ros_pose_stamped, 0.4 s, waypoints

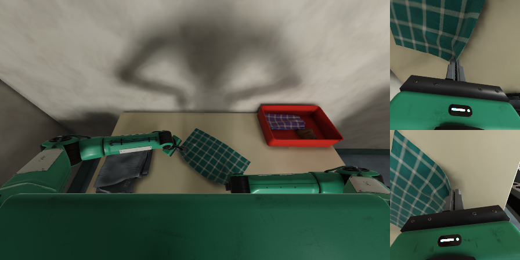R 291 -201 59, 18 -11 -98, -98 -13 -17, 2. L 512 115 55, 22 -15 -96, -79 55 -27, 2. Base. Head 0 54. Camera 128 0 816, 58 0 -82, 0 -100 0
right_pose: {position: {x: 0.2906, y: -0.2007, z: 0.0587}, orientation: {x: -0.743, y: 0.661, z: -0.105, w: 0.018}}
right_gripper: {position: 0.0020}
left_pose: {position: {x: 0.5123, y: 0.1154, z: 0.0551}, orientation: {x: -0.457, y: 0.879, z: -0.119, w: 0.062}}
left_gripper: {position: 0.0020}
base: {forward: 0.0000, left: 0.0000, turn_left: 0.000}
head: {pan: 0.001, tilt: 0.951}

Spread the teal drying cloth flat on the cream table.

right_pose: {position: {x: 0.2785, y: -0.1907, z: 0.0387}, orientation: {x: -0.749, y: 0.654, z: -0.105, w: 0.019}}
right_gripper: {position: 0.0018}
left_pose: {position: {x: 0.4983, y: 0.1254, z: 0.0351}, orientation: {x: -0.456, y: 0.876, z: -0.140, w: 0.067}}
left_gripper: {position: 0.0029}
base: {forward: 0.0000, left: -0.0006, turn_left: 0.001}
head: {pan: -0.002, tilt: 0.952}
